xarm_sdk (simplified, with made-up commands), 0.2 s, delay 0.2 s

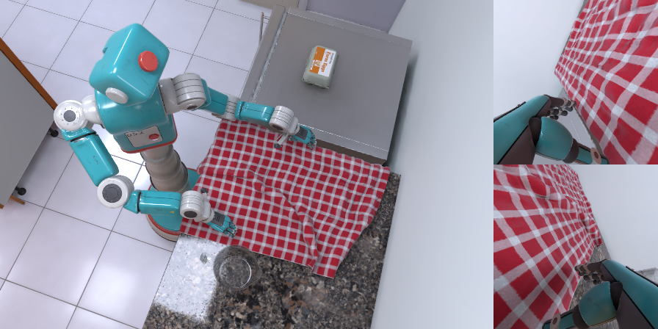R 364 156 950, 14 -4 -99, 48 88 3, 63, tips 10 -8 81, 14 68 82, 3 70 83, -8 70 80, -18 68 68. L 166 474 948, -12 9 -99, -58 -82 -1, 63, tips 10 8 81, 14 -69 82, 3 -70 83, -9 -70 80, -18 -68 68. Camera 614 129 2122, -34 12 -93, 27 96 3
right.set_servo_cartesian([364.2, 156.3, 950.2, 178.1, 8.1, 151.1])
right.set_gripper_position(850)
right.move_thumb(10.0, -7.7, 81.2)
right.move_index(13.8, 68.3, 82.5)
right.move_middle(2.7, 69.7, 82.9)
right.move_ring(-8.3, 69.8, 80.5)
right.move_little(-18.5, 68.1, 67.9)
left.set_servo_cartesian([165.9, 474.3, 948.1, -179.6, 8.7, -35.2])
left.set_gripper_position(850)
left.move_thumb(10.0, 7.7, 81.3)
left.move_index(13.8, -69.3, 82.2)
left.move_middle(2.7, -69.6, 82.7)
left.move_ring(-8.7, -70.2, 79.8)
left.move_little(-18.4, -68.1, 67.9)

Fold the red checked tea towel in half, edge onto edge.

right.set_servo_cartesian([373.5, 167.2, 920.8, 176.3, 8.2, 150.9])
right.move_thumb(9.9, -7.9, 81.8)
right.move_index(13.8, 69.4, 82.0)
right.move_middle(2.7, 69.5, 82.7)
right.move_ring(-8.2, 69.9, 80.4)
right.move_little(-18.6, 69.0, 67.4)
left.set_servo_cartesian([162.6, 477.8, 921.4, -179.8, 9.7, -34.2])
left.move_thumb(10.1, 7.3, 81.0)
left.move_index(14.4, -68.7, 82.3)
left.move_middle(2.7, -69.7, 82.7)
left.move_ring(-8.7, -70.3, 79.8)
left.move_little(-18.6, -68.8, 67.2)
